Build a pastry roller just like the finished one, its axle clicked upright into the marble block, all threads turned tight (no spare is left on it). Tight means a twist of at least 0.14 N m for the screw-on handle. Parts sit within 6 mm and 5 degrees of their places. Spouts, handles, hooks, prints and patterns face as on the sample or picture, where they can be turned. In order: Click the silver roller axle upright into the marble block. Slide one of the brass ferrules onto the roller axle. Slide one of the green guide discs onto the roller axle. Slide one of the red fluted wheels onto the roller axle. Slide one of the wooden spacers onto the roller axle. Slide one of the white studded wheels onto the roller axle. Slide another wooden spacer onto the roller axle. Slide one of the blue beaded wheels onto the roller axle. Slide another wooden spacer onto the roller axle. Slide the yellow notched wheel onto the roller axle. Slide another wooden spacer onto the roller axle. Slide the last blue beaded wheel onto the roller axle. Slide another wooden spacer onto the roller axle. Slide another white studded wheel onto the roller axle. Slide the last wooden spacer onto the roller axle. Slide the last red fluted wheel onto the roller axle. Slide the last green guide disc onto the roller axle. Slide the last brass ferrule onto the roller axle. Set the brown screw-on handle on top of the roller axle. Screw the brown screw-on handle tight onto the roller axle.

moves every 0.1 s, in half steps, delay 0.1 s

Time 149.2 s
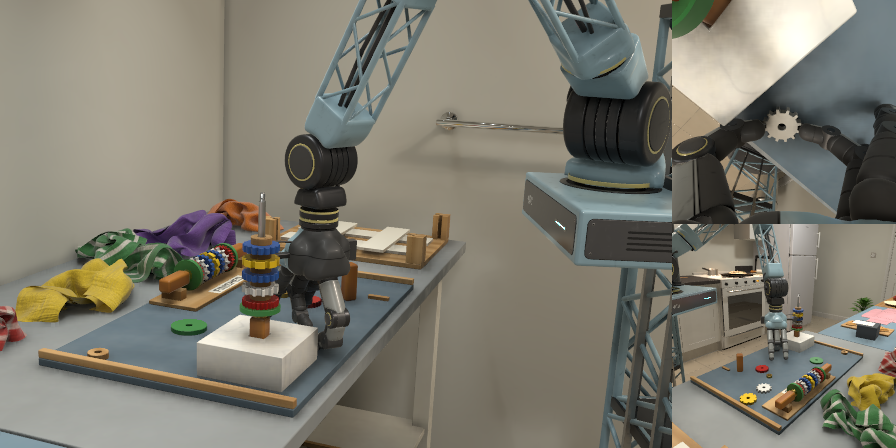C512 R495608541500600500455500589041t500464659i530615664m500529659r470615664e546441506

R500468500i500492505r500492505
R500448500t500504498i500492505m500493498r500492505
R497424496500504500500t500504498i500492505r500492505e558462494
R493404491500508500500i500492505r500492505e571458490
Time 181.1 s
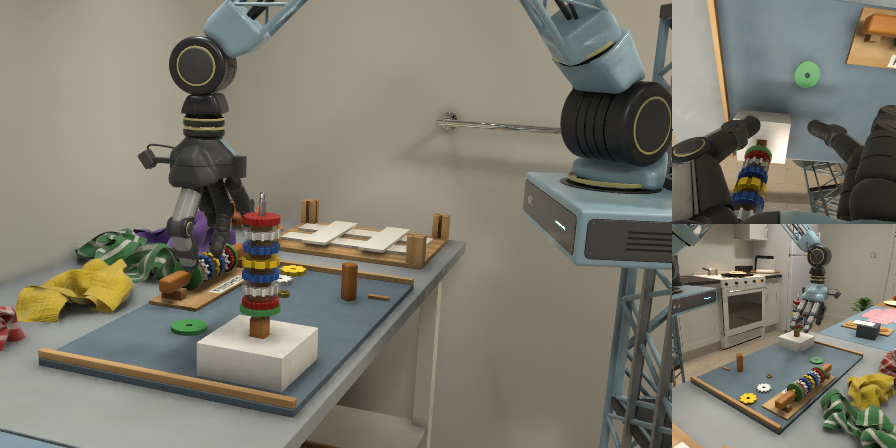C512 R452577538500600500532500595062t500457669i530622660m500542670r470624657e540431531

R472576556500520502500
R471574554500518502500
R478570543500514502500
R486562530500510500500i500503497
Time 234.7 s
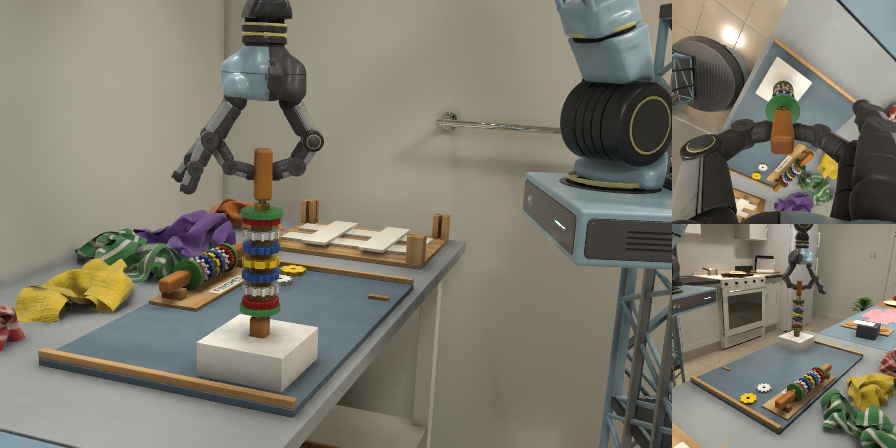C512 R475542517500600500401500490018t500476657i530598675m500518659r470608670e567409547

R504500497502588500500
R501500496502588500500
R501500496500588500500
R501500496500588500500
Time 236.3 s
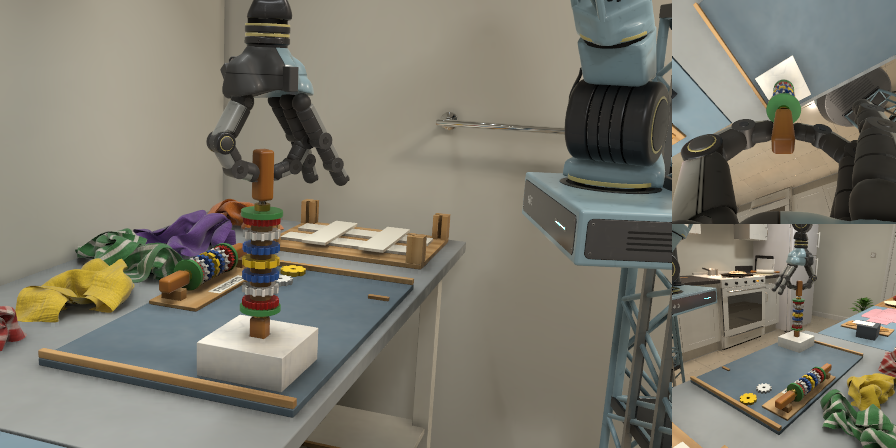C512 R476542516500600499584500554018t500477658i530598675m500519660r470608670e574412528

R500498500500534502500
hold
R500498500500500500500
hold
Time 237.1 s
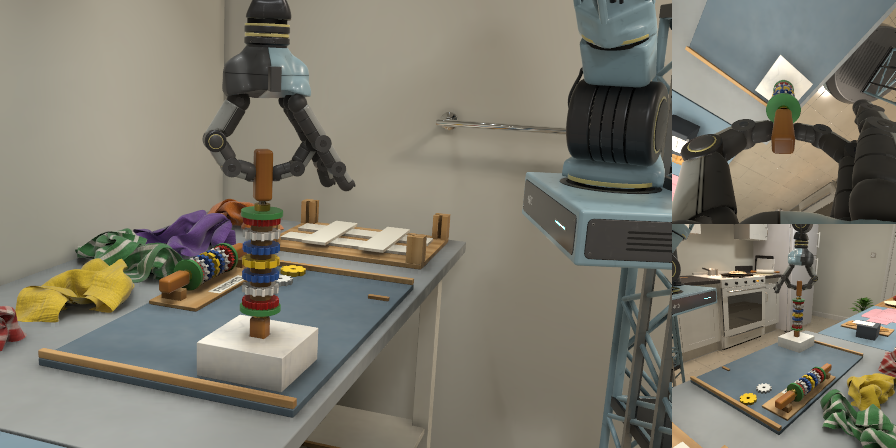C512 R476542516500600500596500526018t500477658i530598675m500519660r470608670e575414523

R500500500
R500502500500494500500t500499500
R500502500500486500500m500501500
R500500500500468500500t500496500m500503500
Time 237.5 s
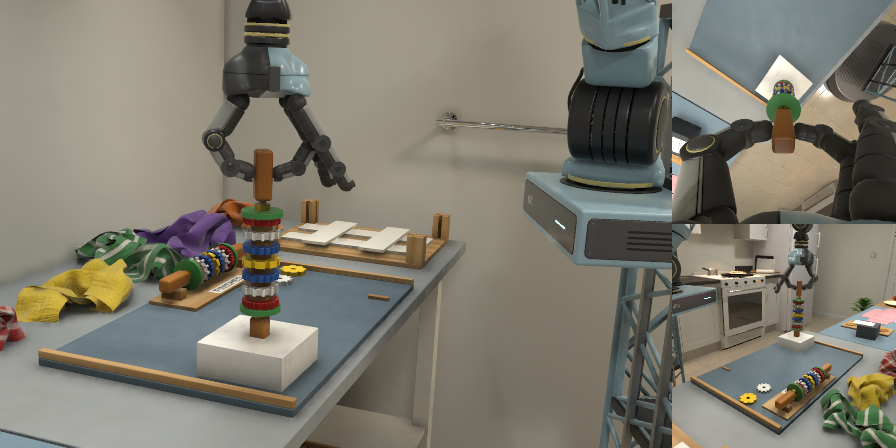C512 R476542516500600500597500526022t500476658i530598675m500521660r470608670e576415521

R498500502500448500500t500492500i500511494m500509500r500507495
R498500502500428500500t500492500i500515491m500509500r500511491
R498500502500416500500t500496500i500515491m500506500
R500500502500410500500i500512492m500502500r500509493
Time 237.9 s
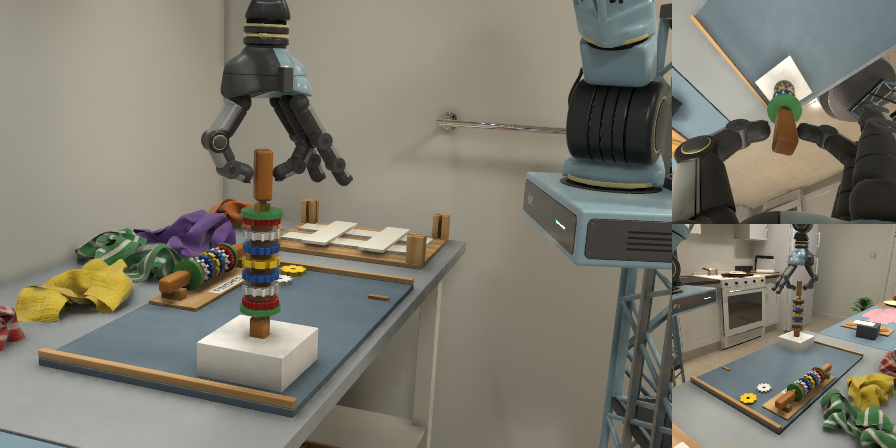C512 R476542516500600500581500559034t500470658i530607671m500528660r470613667e574413525

R500498502500410500500i500510492r500508493
R500498502500410500500i500507494m500499500r500508493
R498500500500410500500r500508493
R498500500500410500500i500505496r500507494
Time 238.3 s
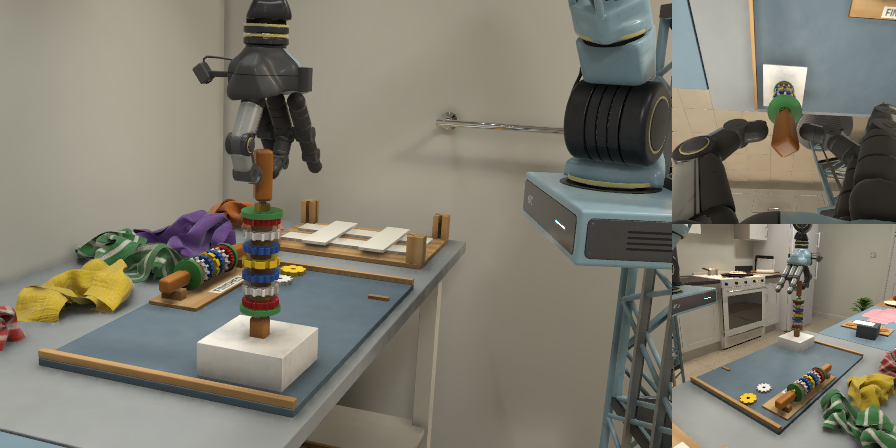C512 R476542516500600500526500597038t500468658i530617663m500530660r470618663e572411532

R500500500500410498500r500505496
R500500500500408498500i500505496r500503497
R500500500498410500500i500504496
R500500500498410500500i500503497
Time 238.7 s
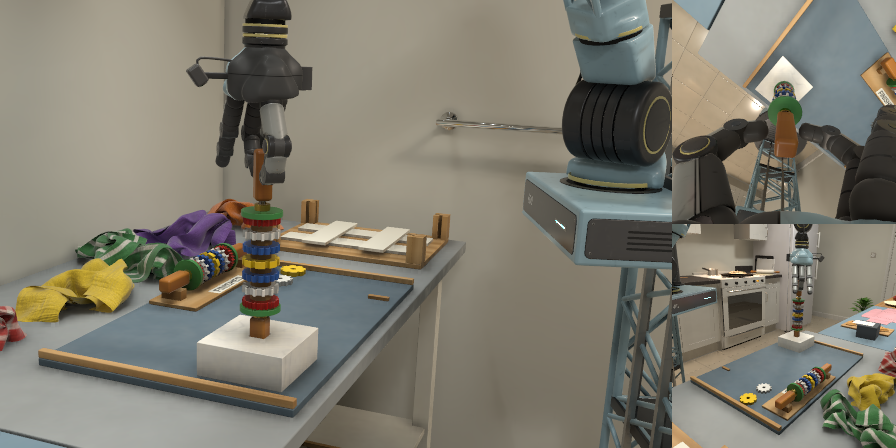C512 R476542516500600501459499591037t500468658i530622660m500529660r470623658e570410538

R500498500500410500500
R498500498500410500500
R500500500500410500500
R500500500500410500500
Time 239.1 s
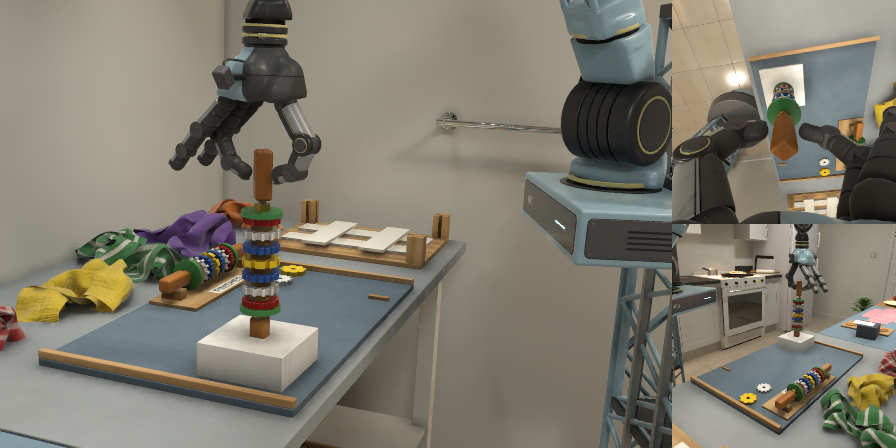C512 R475542516500600500411500545037t500468658i530624657m500529660r470625657e568410543

R500500500500410498500
R500500498500410498500
R500500500500410500500
R502498500500412500500
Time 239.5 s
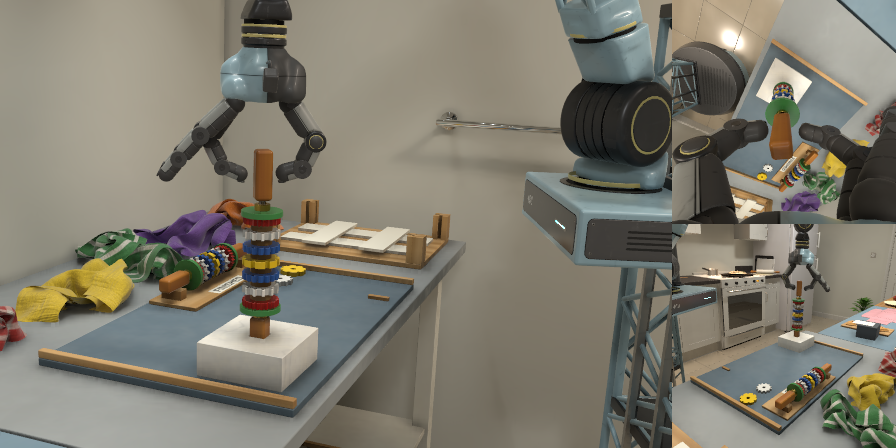C512 R475542516500600500402500479037t500468658i530625657m500529660r470625657e566409547

R502500500500414500500
R500500500500414500500
R500500500500414500500e494500513
R500500500500414498500
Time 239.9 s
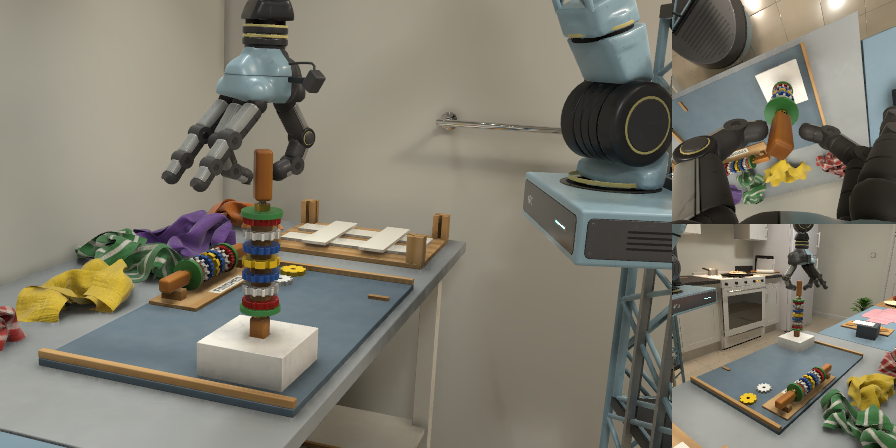C512 R476542516500600500436500423037t500468658i530625657m500529660r470625657e565409552

R500500498500412498500
R500500500500412500500t500501500
R500500500500414500500
R500500500500414500500t500502500
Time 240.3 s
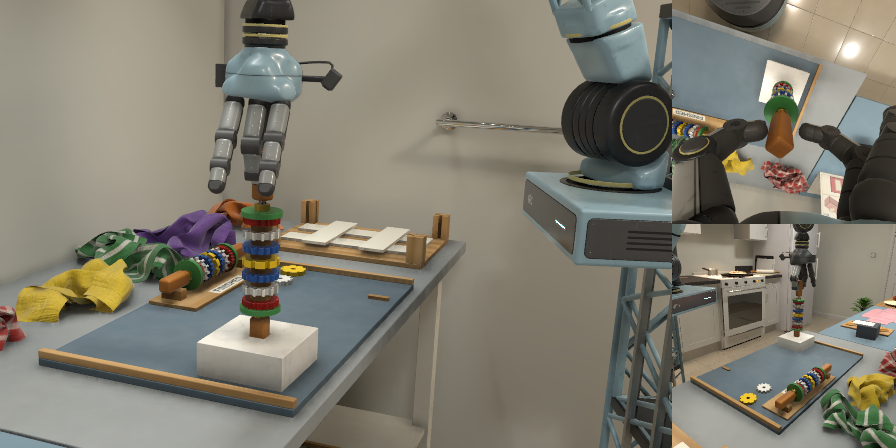C512 R476542516500600500496500400038t500468658i530625657m500529660r470625657e564409555

R500500500500414500500
R502500500500414498500
R502500500500412498500
R500502502500412500500t500499500
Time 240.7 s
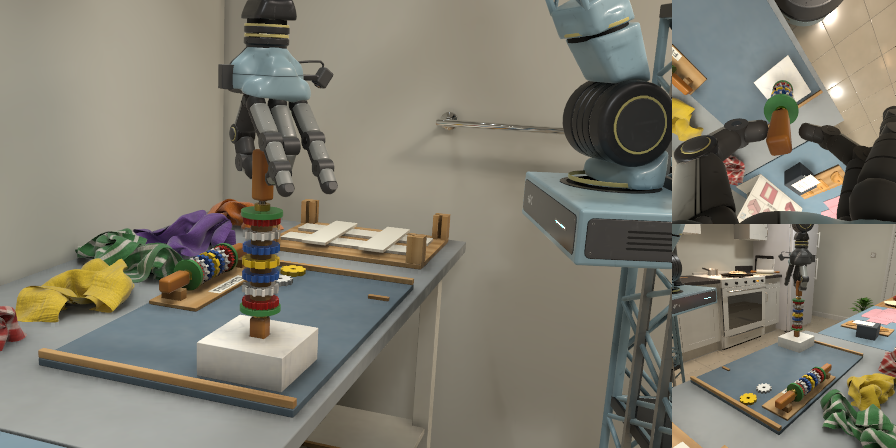C512 R476542515500600500557500418036t500469658i530625657m500529660r470625657e562409560

R500500502500414500500e496502515
R500498502500412500500
R500500500500410500500
R500500502500418500500
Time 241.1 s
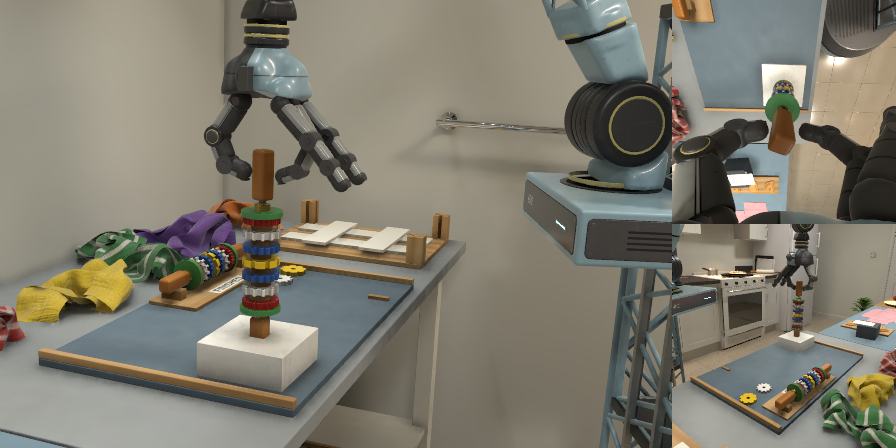C512 R476542516500600500596500471037t500468658i530625657m500529660r470625657e560410563

R500500502500430500500
R500500500500454500500
R500500500500480498500
hold
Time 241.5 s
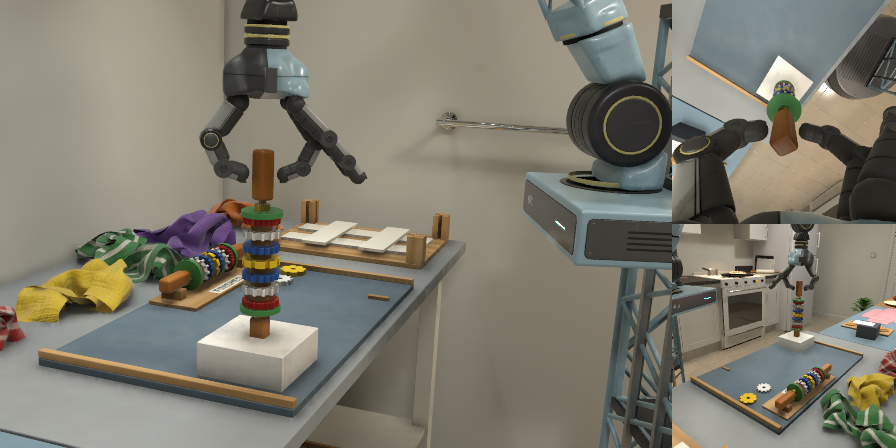C512 R476542516500600500598500522037t500468658i530625657m500529660r470625657e559411567

hold
R502500502500490500500
R502500502500478500500
R501500504500470500500
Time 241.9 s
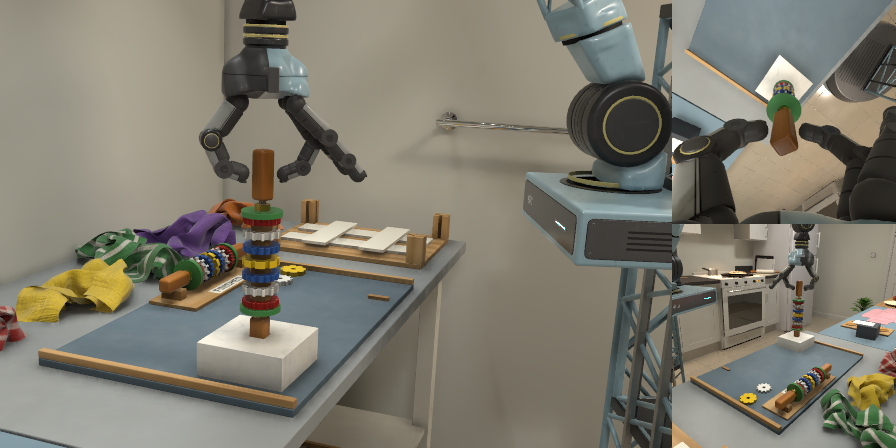C512 R476542516500600500596500527037t500468658i530625657m500529660r470625657e558411568

R499500504500468500500
R500500502500472500500e486506530
R500500502500476500500e477512550
R498500502498480500500e472518558
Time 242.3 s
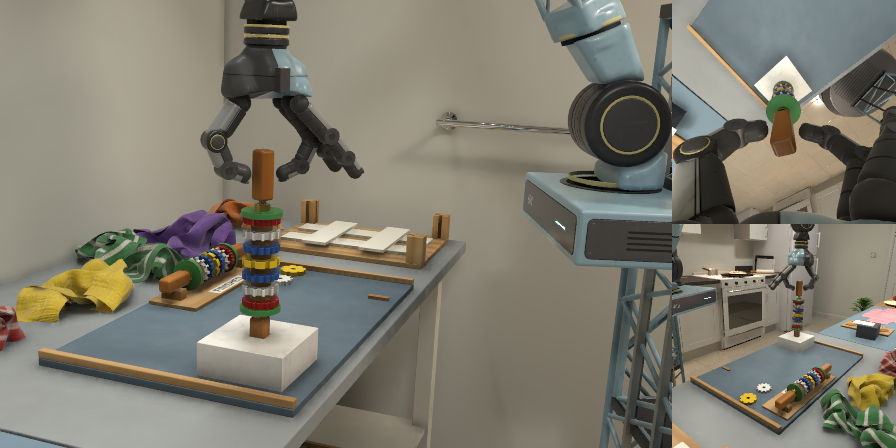C512 R476542516500600501588500547037t500468658i530625657m500529660r470625657e557411571

R500500502498478500500e467524565
R500500502500474500500e462530574
R498500502500480500500e468528559
hold
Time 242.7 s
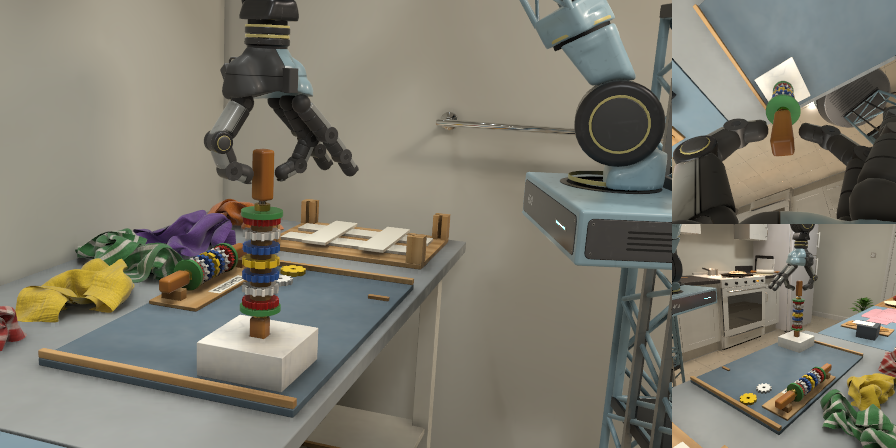C512 R476542517500600500578500562037t500468658i530625657m500529660r470625657e550416585

hold
hold
hold
R500500500500496500500t500503500m500498500e492506513
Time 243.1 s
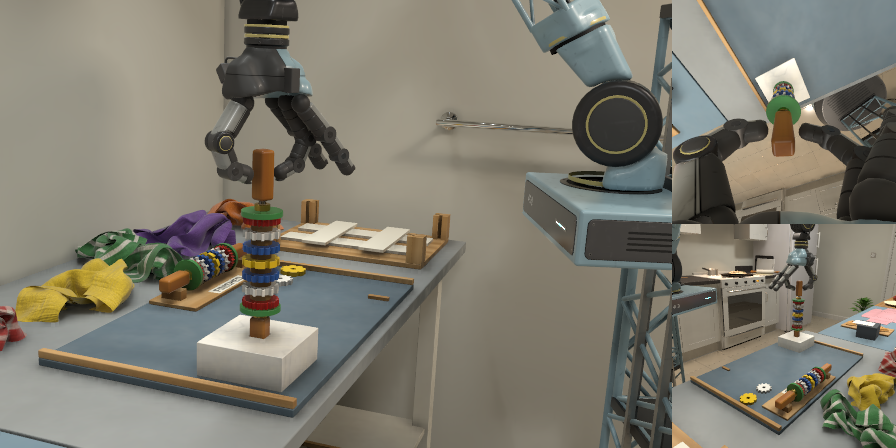C512 R476542517500600500576500565037t500468658i530625657m500529660r470625657e548418589

R502498500500492500500t500506500m500495500e487512524
R500498502500492500500m500495500e489512522
Rm500495500e490510516
R502500498500498500500t500503500m500495500
